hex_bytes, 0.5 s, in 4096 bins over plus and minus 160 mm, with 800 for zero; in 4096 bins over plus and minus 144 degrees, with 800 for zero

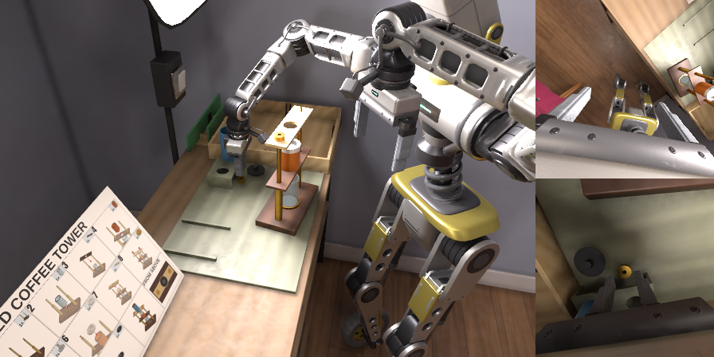R -90 798 1116, 1 100 0, -23 0 -97, 34. L 190 417 645, 0 100 0, -37 0 93, 110. Base. Camera 1664, 0 60 80, 100 1 0

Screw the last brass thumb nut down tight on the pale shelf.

7FE7F59DC7FF7F97F8B09800800800800800800000800800800
